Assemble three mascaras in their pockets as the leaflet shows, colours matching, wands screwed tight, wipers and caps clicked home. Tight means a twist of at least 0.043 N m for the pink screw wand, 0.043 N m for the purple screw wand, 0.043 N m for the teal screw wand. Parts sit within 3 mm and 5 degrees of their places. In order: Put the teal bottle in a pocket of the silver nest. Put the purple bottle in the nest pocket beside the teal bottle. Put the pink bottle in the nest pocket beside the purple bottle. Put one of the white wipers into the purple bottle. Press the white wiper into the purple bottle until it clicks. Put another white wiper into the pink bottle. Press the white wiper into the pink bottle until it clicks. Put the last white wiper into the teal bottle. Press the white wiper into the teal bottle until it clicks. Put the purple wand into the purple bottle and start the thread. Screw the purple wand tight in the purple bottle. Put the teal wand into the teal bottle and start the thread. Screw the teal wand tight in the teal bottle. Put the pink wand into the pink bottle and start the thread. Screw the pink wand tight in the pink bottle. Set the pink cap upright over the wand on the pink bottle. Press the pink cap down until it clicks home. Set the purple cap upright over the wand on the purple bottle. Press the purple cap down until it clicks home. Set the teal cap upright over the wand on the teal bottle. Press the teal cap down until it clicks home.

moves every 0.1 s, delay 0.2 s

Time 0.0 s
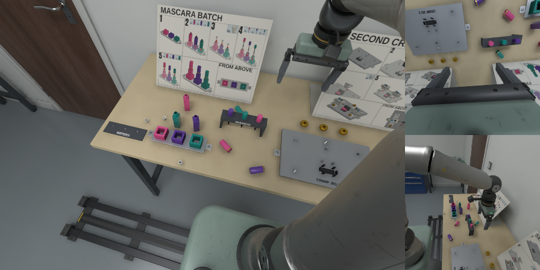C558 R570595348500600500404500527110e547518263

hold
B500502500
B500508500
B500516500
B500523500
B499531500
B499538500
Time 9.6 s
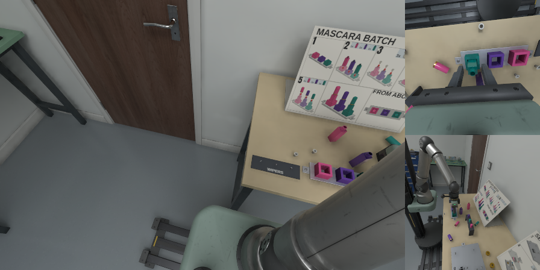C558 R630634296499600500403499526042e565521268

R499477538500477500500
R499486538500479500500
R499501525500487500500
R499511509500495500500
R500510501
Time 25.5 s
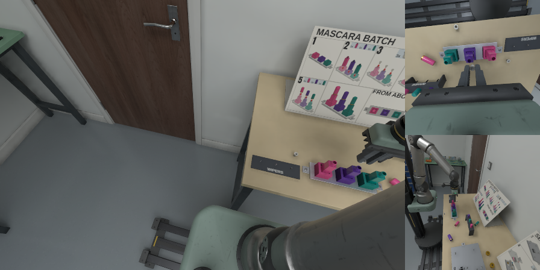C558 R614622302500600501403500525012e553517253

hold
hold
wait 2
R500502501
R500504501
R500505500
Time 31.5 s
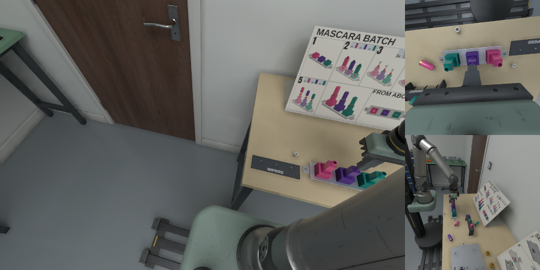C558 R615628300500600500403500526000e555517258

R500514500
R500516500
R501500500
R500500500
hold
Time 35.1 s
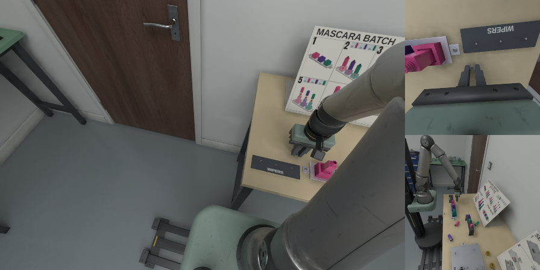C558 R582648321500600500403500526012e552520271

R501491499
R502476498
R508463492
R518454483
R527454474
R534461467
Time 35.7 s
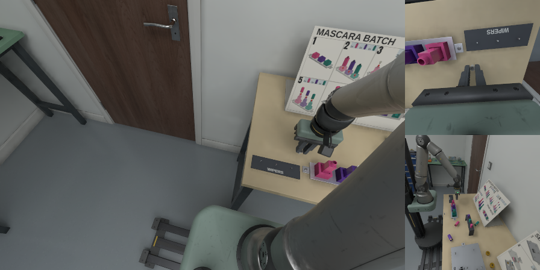C558 R585636318500600500403500526012e550517256

R531477471
R519498481
R509509492
R503507497500500500500
R501503499
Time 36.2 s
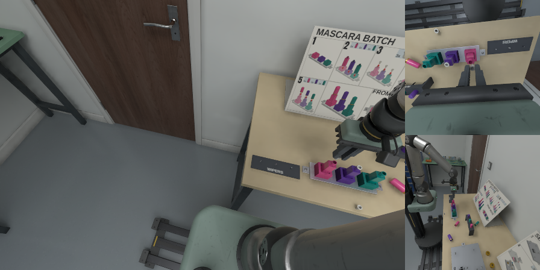C558 R598623305500600500403500526012e549516246

hold
hold
hold
hold
R499501501
R499502501
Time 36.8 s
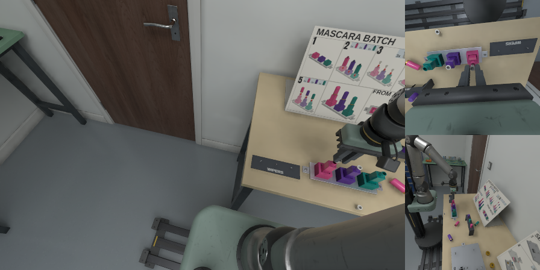C558 R599625304500600500403500526012e550516247

R500504501
R500505500
R500506500
R500506500
R500506500
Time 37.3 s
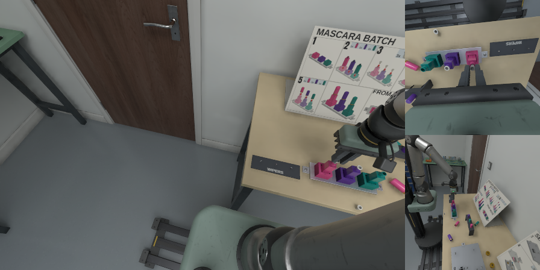C558 R598627305500600500403500526012e550516248

R500505499
hold
hold
hold
R500500501500500500511
hold
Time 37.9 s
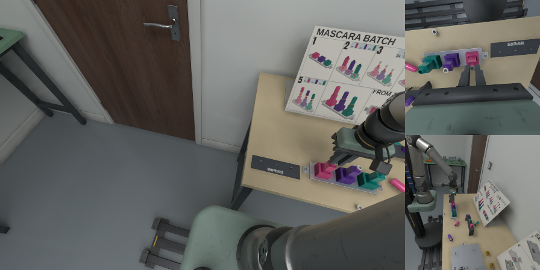C558 R599629304500600500403500526012e551516250

R500500500
hold
R500499500
R500496500
R500495499
R500497499
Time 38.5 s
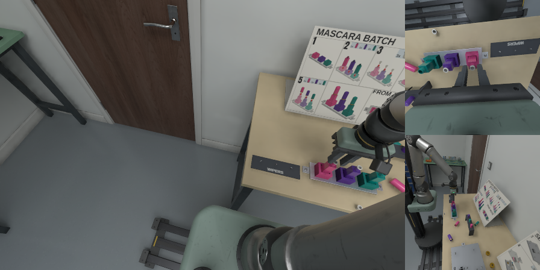C558 R599629305500600500403500526023e551516250

R500499500
hold
hold
R500500500500500500477
hold
hold
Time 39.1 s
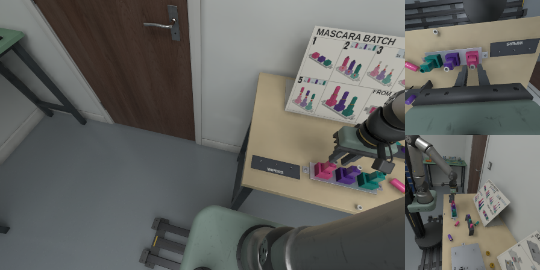C558 R599627304500600500403500526023e550516249

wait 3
R500501500
R500503500
R500505500
R500506500
R500506500
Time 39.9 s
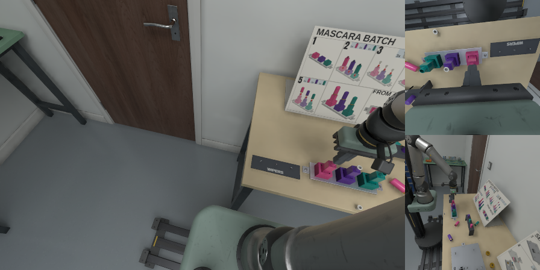C558 R599628304500600500403500526000e550516249

R500509500
R500511500
R500513500
R500515500
R500500500
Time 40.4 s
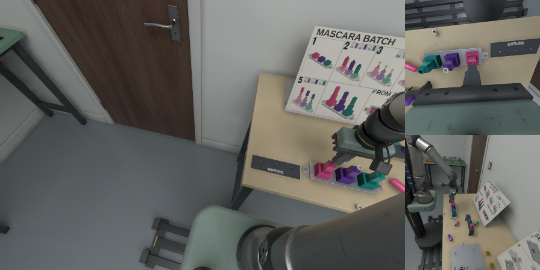C558 R599629305500600501403500526000e551516250

hold
hold
hold
hold
hold
R503492495500500500530
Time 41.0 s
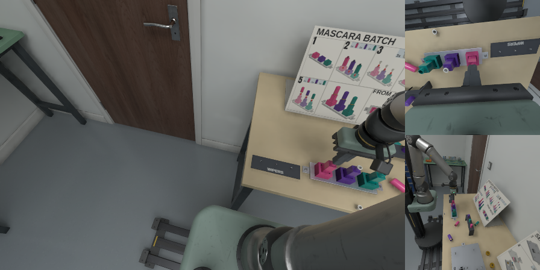C558 R599629304500600500403500526000e551516250

R508485488
R517491475
R525503464
R529512458
R528518459
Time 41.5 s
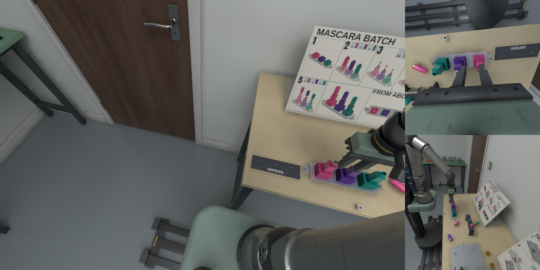C558 R604625297500600500403500526030e550516245

R525525465499500499500
R520529470
R512527482
R505521494
R501512500
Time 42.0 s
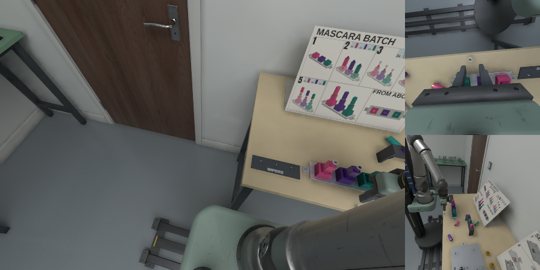C558 R617638277500600500403500526030e555517252

R500504500
hold
hold
hold
R499507501
R499514501
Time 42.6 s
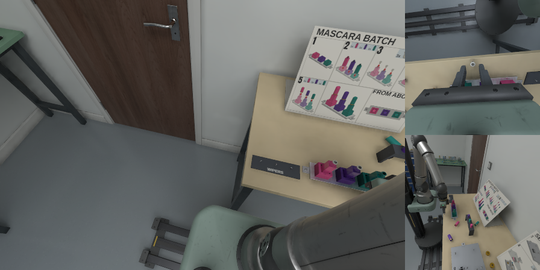C558 R618642277501600500403501526030e558518257

R500514500500500501500
R500510499
R500506500
hold
R500501500
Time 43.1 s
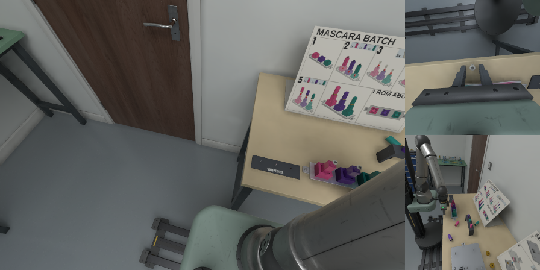C558 R618648277500600500403500526030e562519262

hold
hold
hold
R500500500500500500470
hold
hold
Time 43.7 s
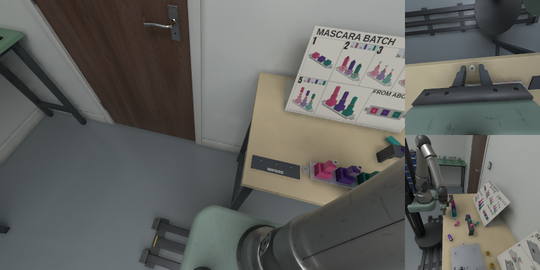C558 R618648277500600500403500526030e562519263

hold
R500491501
R501476502
R506462509
R515454521
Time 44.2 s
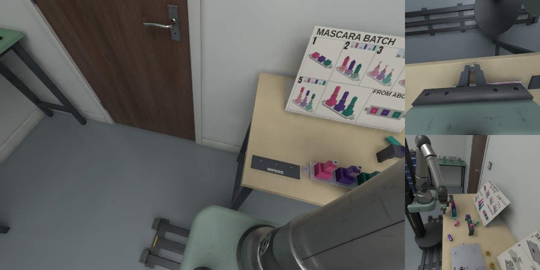C558 R617647277500600500403500526012e561519261

R521454532
R526461539
R524477535
R515499524
R507509511
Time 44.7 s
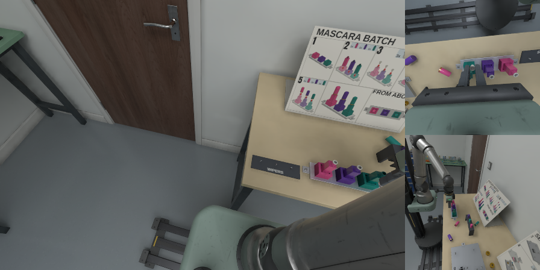C558 R626624290500600500403500526012e557517257

R503507504
hold
hold
hold
R500501500500500499500
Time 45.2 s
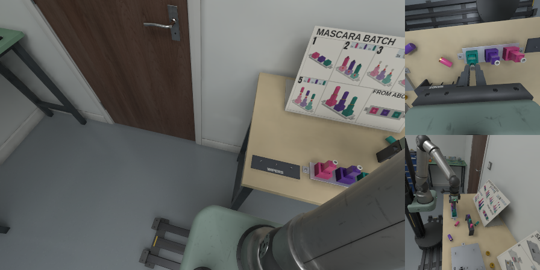C558 R630625296500600500403500526012e560519264

R500502500
R500503500
R501505500
R500506500
R500506500
R500505500
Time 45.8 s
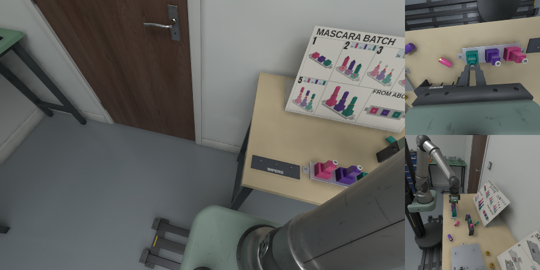C558 R631626296501600500403501526012e561519264

R500505500
R500504500
hold
hold
hold
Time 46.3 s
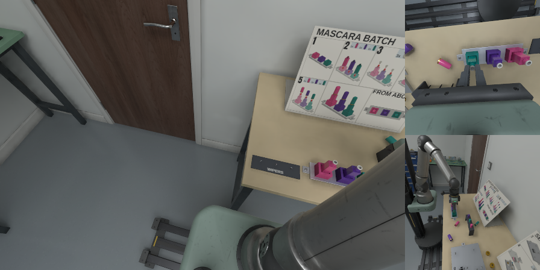C558 R631629296501600500403501526012e562520266

R500501500500500500510
hold
hold
hold
R500498500
R500495499
